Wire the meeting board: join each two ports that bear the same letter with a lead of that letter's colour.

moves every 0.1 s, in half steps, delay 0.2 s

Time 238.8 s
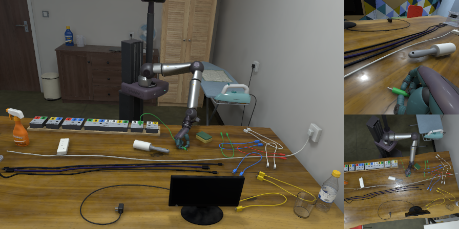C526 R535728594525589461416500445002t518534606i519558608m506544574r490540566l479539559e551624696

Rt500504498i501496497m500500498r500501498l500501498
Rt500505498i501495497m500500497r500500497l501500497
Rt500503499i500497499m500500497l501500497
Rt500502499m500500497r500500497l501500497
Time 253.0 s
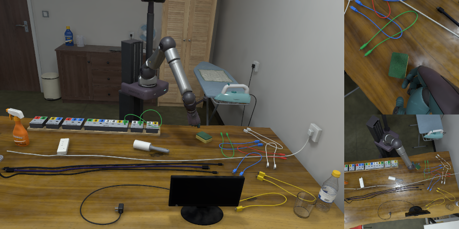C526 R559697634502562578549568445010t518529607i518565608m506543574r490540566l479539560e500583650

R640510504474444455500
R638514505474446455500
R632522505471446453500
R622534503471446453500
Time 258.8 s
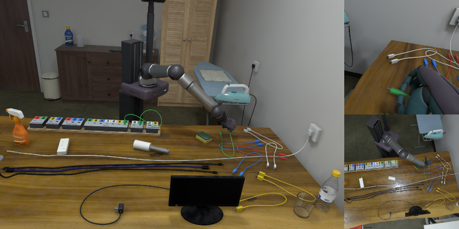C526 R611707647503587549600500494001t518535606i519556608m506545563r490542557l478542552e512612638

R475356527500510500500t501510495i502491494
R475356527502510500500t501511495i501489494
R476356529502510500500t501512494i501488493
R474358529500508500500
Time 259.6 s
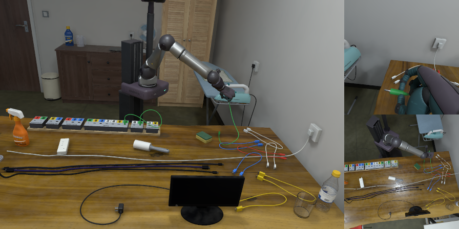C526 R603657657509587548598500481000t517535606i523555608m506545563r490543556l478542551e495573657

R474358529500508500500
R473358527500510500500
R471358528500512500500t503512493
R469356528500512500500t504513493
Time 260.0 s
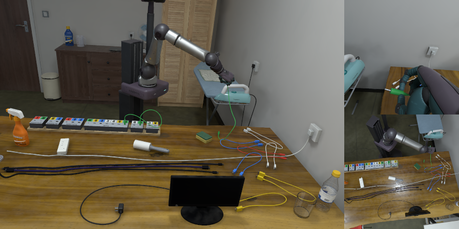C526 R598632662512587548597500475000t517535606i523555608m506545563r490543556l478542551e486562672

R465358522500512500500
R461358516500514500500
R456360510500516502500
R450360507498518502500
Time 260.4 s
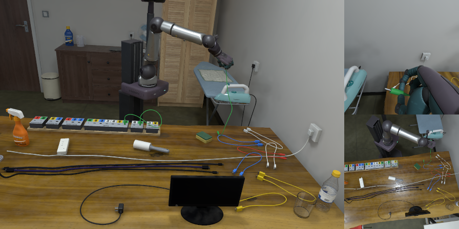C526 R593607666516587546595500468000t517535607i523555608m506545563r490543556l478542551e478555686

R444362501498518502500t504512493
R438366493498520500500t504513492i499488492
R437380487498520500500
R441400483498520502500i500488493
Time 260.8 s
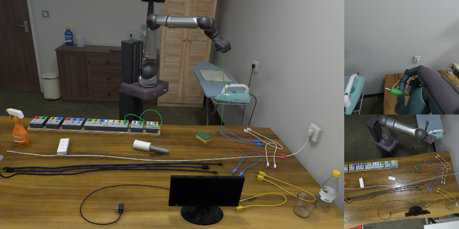C526 R583579666521588543590500456000t518535606i520555608m506545563r490543556l478542551e472553697

R453428486498514502500t502513493i502489494
R467452490498510502500t502511495i502491495
R482476493t501507497i501494497m500500499
Rt501506497i498494496
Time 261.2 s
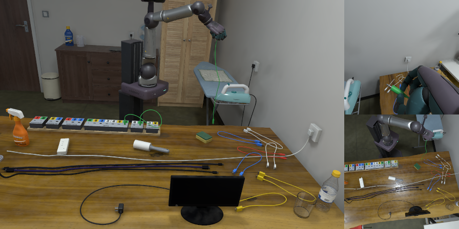C526 R576567663524589539585500448000t519535606i521556609m506545563r490543556l478542551e469552702

R496498498
hold
Ri501495497
hold
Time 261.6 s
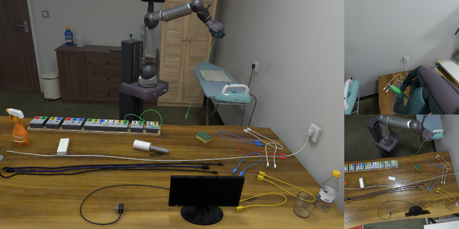C526 R575567663524589539585501447000t520535606i519556608m506545562r490543556l478542551e469552702

hold
hold
hold
hold
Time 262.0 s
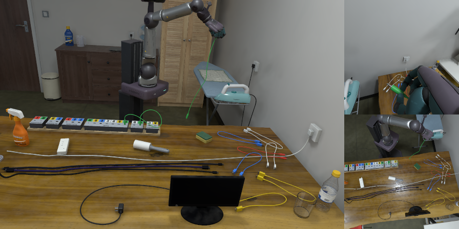C526 R575567663524589539585501448001t520535606i519556609m506545562r490543556l478542551e469552702

R496498500t500505498
hold
hold
hold
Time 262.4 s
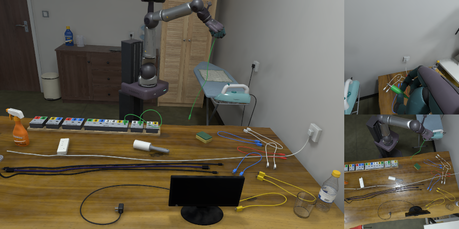C526 R575567663524589539585501448001t520535606i519556608m506545562r490543556l478542551e469552702

hold
hold
hold
hold
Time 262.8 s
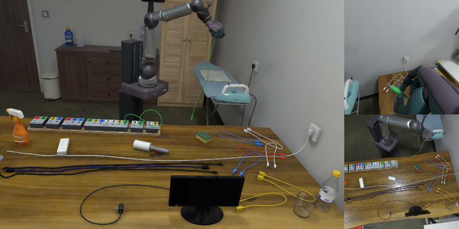C526 R575567663524589539585501448001t519535606i519556608m506545562r490543556l478542551e469552702

hold
hold
hold
hold
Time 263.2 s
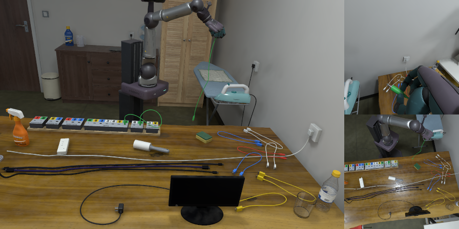C526 R575567663524589539585501448001t519535606i519556608m506545562r490543556l478542551e469552702

hold
hold
Rt499505497i501494496
hold
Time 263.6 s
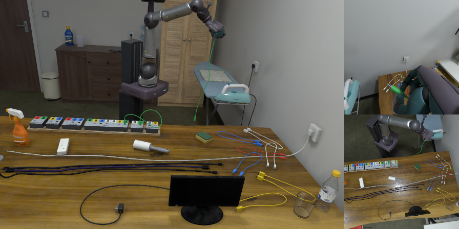C526 R575567663524589539585501448001t519535606i519556608m506545562r490543556l478542551e469552702

hold
hold
hold
hold
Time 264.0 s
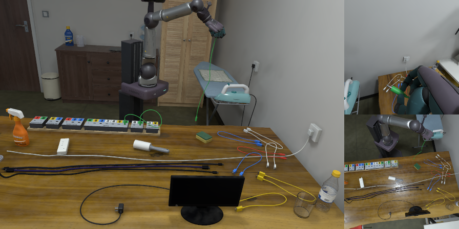C526 R575567663524589539585501448001t518535606i519556608m506545562r490543556l478542551e469552702

hold
hold
hold
hold
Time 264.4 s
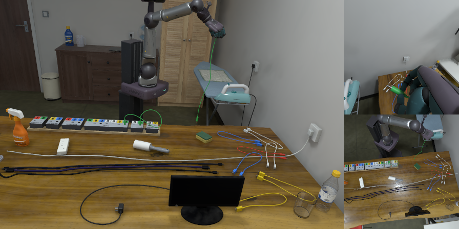C526 R575567663524589539585501448001t518535606i519556608m506545562r490543556l478542551e469552702

hold
hold
hold
hold
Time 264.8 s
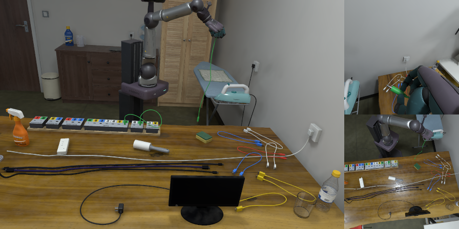C526 R575567663524589539585501448001t518535606i519556608m506545562r490543556l478542551e469552702

hold
hold
hold
hold
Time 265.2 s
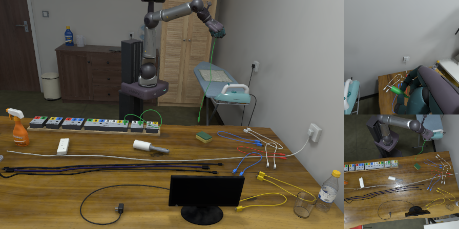C526 R575567663524589539585501448001t518535606i519556608m506545562r490543556l478542551e469552702

hold
hold
hold
hold
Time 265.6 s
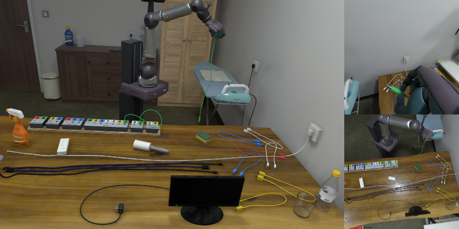C526 R575567663524589539585501448001t518535606i519556608m506545562r490543556l478542551e469552702

hold
hold
hold
R485490481500506500500
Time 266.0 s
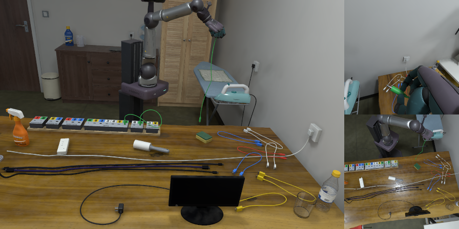C526 R575567663524589539585501448001t518535606i519556608m506545562r490543556l478542551e469552702

R472480455500512500500
R452474420500520500500t500505498i501495497
R436474395500526500500
R421476378498532500500
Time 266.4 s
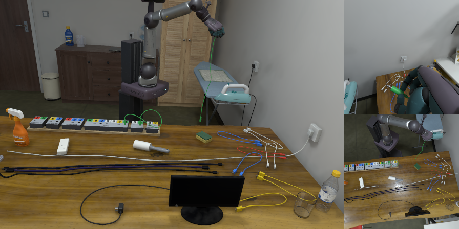C526 R571564657526589538582501442001t518535606i519556608m506545562r490543556l478542551e469552701

R411478373498534502500
R401482377496538504500
R392486384496540504500
R384488392494540506500
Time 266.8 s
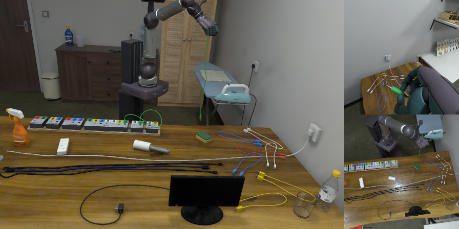C526 R557560635532589531568501427001t518535606i519556608m506545562r490543556l478542551e469552699

R378490398492542508500m500500501
R375492405493542512500
R373494409493544516500
R371496411493544520500t500506498i501494497
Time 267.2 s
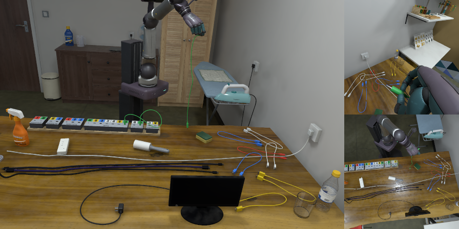C526 R537559615535592519548500412001t518535606i519556608m506545563r490543556l478542551e468552699

R369496411491544523500t500507497i501493496
R369498415491542526500t500508497i501492495
R369498417494542528500t501509496i502491494
R370500421496542532500t501510496i502490494
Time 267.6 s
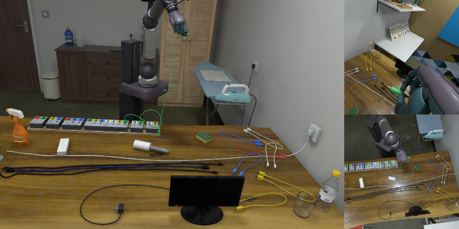C526 R514558599526596507523501403001t517535606i519556608m506545563r490543556l478542551e468553695

R368506423498542536500
R364516429500542542500
R363526439502542546500t501510495
R363540451505540548500e502512460
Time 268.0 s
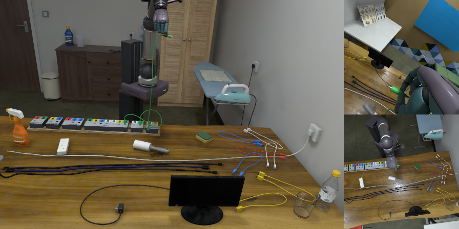C526 R489560585506600501497501400000t518535606i519556608m506545563r490543556l478542551e470555686

R364554463507538548500
R366568475511536548500
R369580489512534545500
R376590503514530543500
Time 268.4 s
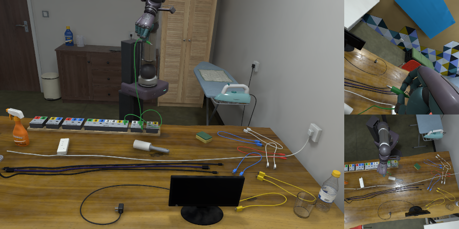C526 R464568577479598507473501404000t518535606i519556608m506545563r490543556l478542551e470556680

R383600514514526541500
R387606526514522537500
R394612536516520533500
R400614543513518527500
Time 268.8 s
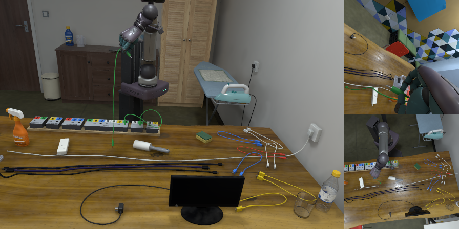C526 R442585579458588521456500410000t518535606i519556608m506545563r490543556l478542551e470556681

R404618549513516525500
R411620555511514521500
R415622561511512519500
R421622566511510517500
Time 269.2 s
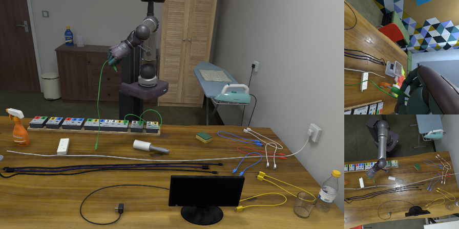C526 R424605587447578533447500415000t518535606i519556608m506545563r490543556l478542551e470555683

R424622568511508515500
R428622570509508514500
R428622572509508512500e491506480
R430624572509506510500t501508496
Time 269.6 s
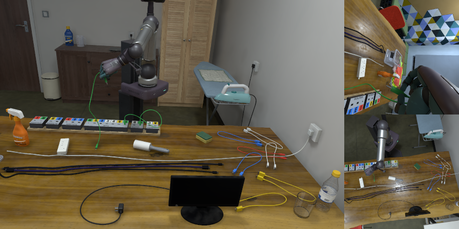C526 R410627599442570541442500418000t518535606i519556608m506545563r490543556l478542551e470555683

R430624572509506510500t500505498i501493496m500500499
R430624570507506512500t500504499i501495497
R432626570507506512500t500505498i501494496
R434628570509506512500t501506497i502493496
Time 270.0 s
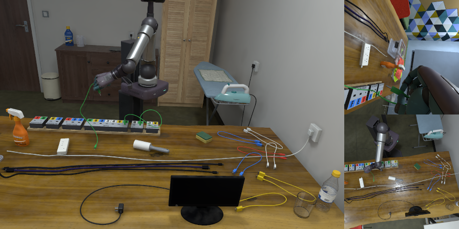C526 R397649612440564547439500421000t517535606i519556608m506545562r490543556l478542551e469558675

R434628568509506510500t501508496i502492495
R434628568509508510500i502491495m500500501e486570389
R433628566509508510500t501509496i501490494e478584383
R437630563509506510500t501510495e472600383
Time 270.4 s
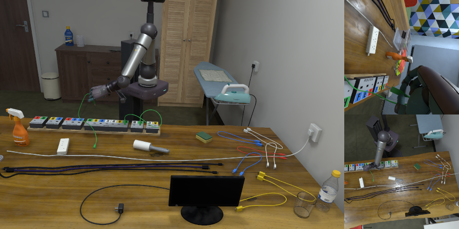C526 R385671624438558553435500424000t518535606i520556608m506545562r490543556l478542551e468567658

R443628557507504510500e470610389
R458614544504504508500
R472592532
R487556517
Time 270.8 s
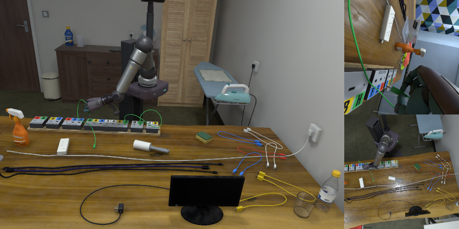C526 R375694634436551558433500426000t518535606i519556608m506545563r490543556l478542551e463586638

R494526508500500500500t501507497i502492495
Rt500504498i501495497m500500499
hold
hold
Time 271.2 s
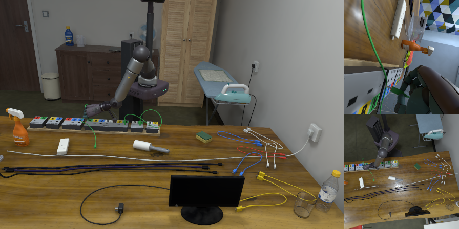C526 R373701636436550558432500426000t518535606i519556608m506545563r490543556l478542551e461593633

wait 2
R502498502
hold
R502498502
hold
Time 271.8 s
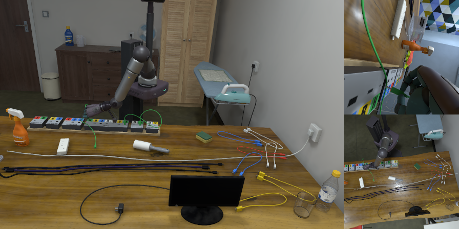C526 R373701636436551558432500426001t517535606i519556608m506545562r490543556l478542551e461592634

hold
R498504504504500506500
R496512506506500508500
R494518504508500508500
R496518504504500506500
R498514502
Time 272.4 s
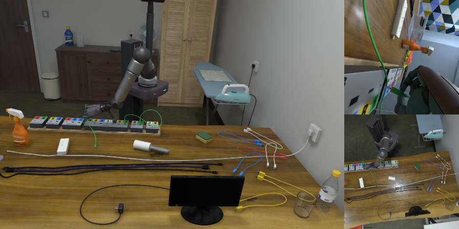C526 R373702637435547560432500426001t517535606i519556608m506545562r490543556l478542551e462596631

R500512502
R500510502500500500500
R500508502
R500506502
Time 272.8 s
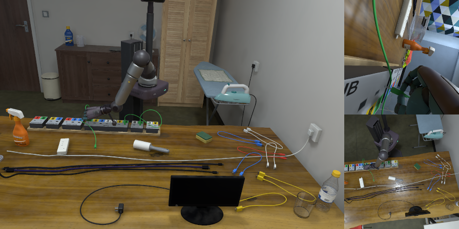C526 R372705637434545560432500426001t517535606i519556608m506545562r490543556l478542551e462599630

R502504504
R502504504
Rt501506498i501494496m500500501
Ri501493496
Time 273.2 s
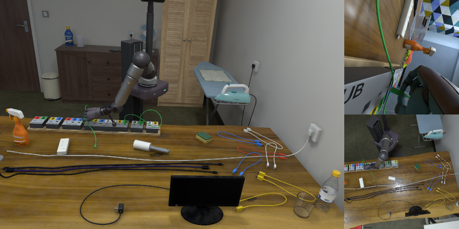C526 R372706637434545560432500426001t517535606i519556608m506545562r490543556l478542551e462600629

Rt502508497i502492495
Rt502509496i502491494
Rt502512494i502488492
R506502498t503518489i504482487m500500501r500500501l501500501
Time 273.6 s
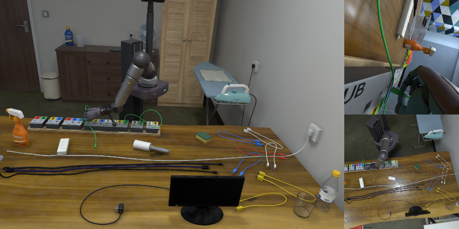C526 R372706637434545560432499426000t517535606i519556608m506545563r490543556l478542551e462600629

R512504493t504521487i504479484
R512506493t504522486i503478483r499500500
R508508496m500500499r500500499l500500499
R504510498
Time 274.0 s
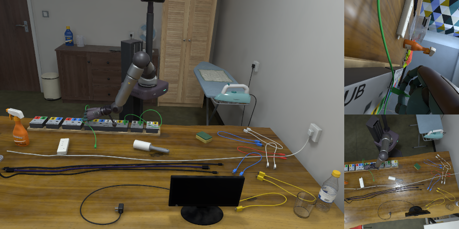C526 R373706636434545561432500427000t516536606i519556608m506545564r490543557l479542552e462600629

R504510500
hold
R504506500
hold
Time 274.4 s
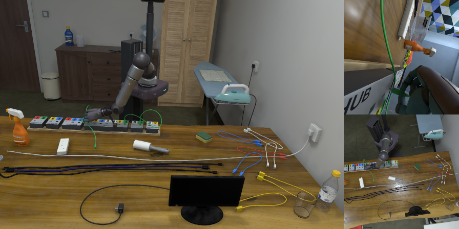C526 R373707636434545561432499427000t516536606i518556609m506545563r490543556l478542551e462601629

hold
R506504498
R508506498
R510506497
R510506499
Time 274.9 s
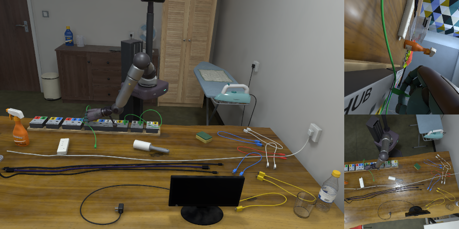C526 R374707636434545561432499427000t516536606i518556609m506545563r490543556l478542551e462601629

R506506498
R502506496
hold
R504506500
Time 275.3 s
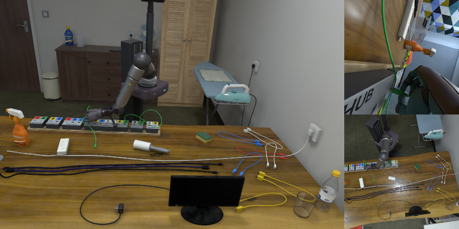C526 R374707636434544561432499427000t516536606i518556609m506545563r490543556l478542551e463602628

hold
hold
hold
hold
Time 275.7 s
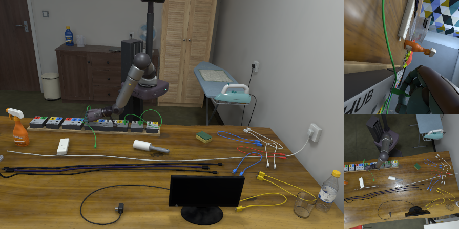C526 R374707636434545561432499427000t516536606i518556609m506545563r490543556l478542551e463602628

R502502502t503512494i503488492
R500498502t501500500i500499500
Rt500498500i500502500
R500496502498500498500t500496500i500504500
R498494504491500488500t500492501i499509499m500499503r500499502l500499501
R496488504483500479500t501493501i499508499m500499507r500497503l501498505
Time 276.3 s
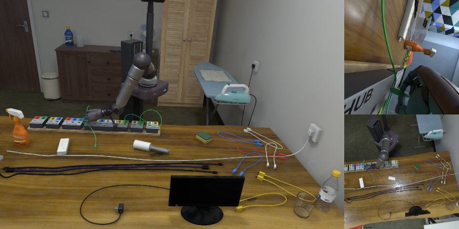C526 R374707636434545560432500426002t516534606i518558609m506545563r490543556l478542551e463601629

R494486504477500473500t501498500i499504499m500498507r500498506l500499504e460434540
R494484504472500471500m500499507r500499504l501498504e455432549
R496484504472500469500m500500505l500499504e451432553
R498486504472500469500i500499500r500500502l501499504e453438555
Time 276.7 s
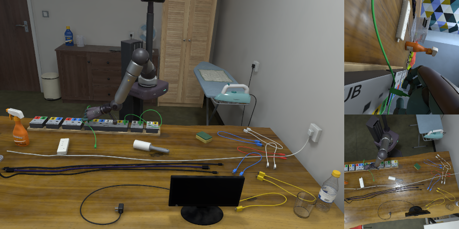C526 R374706636440558555432500426011t517528607i517565608m506543569r490540560l478540555e457591635

R498490506481500479500m500501502r500500502
R498494504r500500502
Rm500500501r500500502l500500501
Rm499500501r500500502
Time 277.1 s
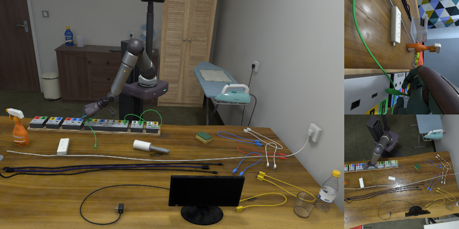C526 R373705636451574546432500426009t517529606i518564608m507544573r490540563l479539559e451583642

Rr500500502
Rt501505500i501495500
R502500502
R504500502i500495500
Rt500502500i500494500
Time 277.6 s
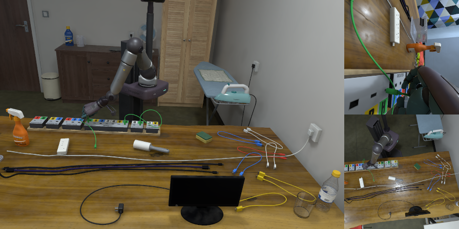C526 R373704636451575545432500426006t517532607i518562608m506543574r490540566l478539560e451583642

hold
Rt500501500i501494499
Rt500502500i501494499
Rt500503500i501494499
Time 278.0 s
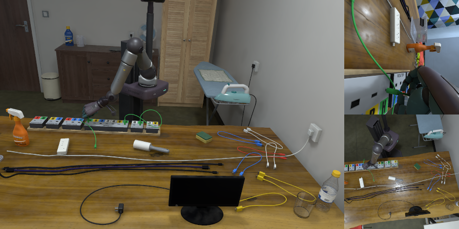C526 R374704636451575545432500426000t518535607i518556609m506543574r490540566l479539560e451583642

R500500502t500503500i500499500
R500502502t500503498i500496498m501500500
R500506502t501510494i502489493m501500497r500500498l501501498
R500510502t502515490i504484489r500500497
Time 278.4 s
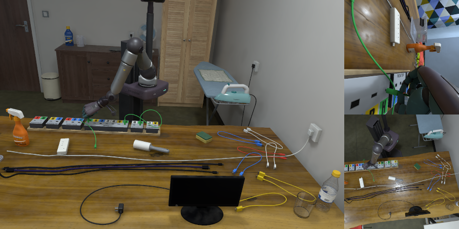C526 R374704636451575545432500426000t518536607i519554609m506543574r490540566l479539560e451583642

R502514502t502517490i504483488m500500497l501500497
R502518504m500500497r500500497l500500497
R504520504m500500497r500500497
R502520506m500500497r500500497l500500498
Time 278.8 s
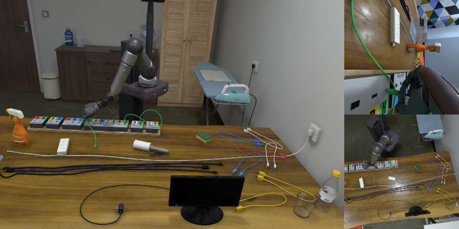C526 R374705636451575545432500426000t517537606i519553608m507544571r490540563l479539557e450584641

R504522506m500500497r500500497l501501498
hold
Rm500500497r500501497l500501498
hold
